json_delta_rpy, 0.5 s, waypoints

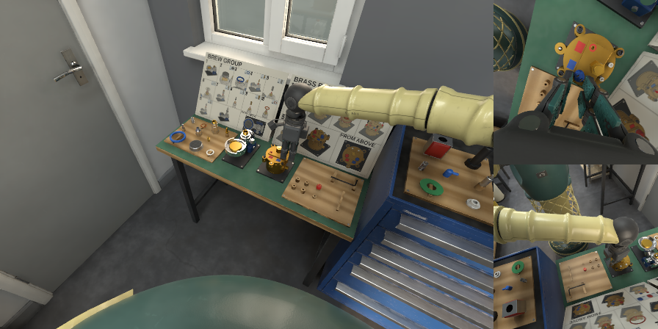R 739 186 853, -1 0 -100, 99 12 -1, 21. Camera 121 37 1471, 59 31 -74, 46 -89 0

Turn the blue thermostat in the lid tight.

{"arm": {"position": {"x": -17.6, "y": 5.9, "z": -0.2}, "rotation": {"roll": -0.2, "pitch": -0.4, "yaw": -52.2}, "grip": 0.09}}
